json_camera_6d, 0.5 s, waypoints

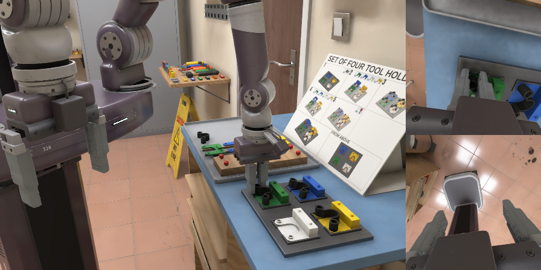R -181 57 461, 4 93 37, -59 32 -74, 94. L 126 120 812, 5 93 37, 97 -13 21, 16. Base. Camera 444, -4 -93 -37
{"right": {"position": [-0.181, 0.057, 0.461], "rotation": [0.808, 0.187, -0.559, -0.588, 0.319, -0.743], "gripper": 0.094}, "left": {"position": [0.126, 0.120, 0.812], "rotation": [-0.239, -0.349, 0.906, 0.970, -0.131, 0.206], "gripper": 0.016}, "base": [0.000, 0.000, 0.000]}

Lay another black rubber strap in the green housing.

{"right": {"position": [-0.181, 0.057, 0.461], "rotation": [0.808, 0.186, -0.559, -0.588, 0.318, -0.744], "gripper": 0.094}, "left": {"position": [0.125, 0.116, 0.811], "rotation": [-0.256, -0.340, 0.905, 0.965, -0.139, 0.221], "gripper": 0.016}, "base": [0.000, 0.000, 0.000]}
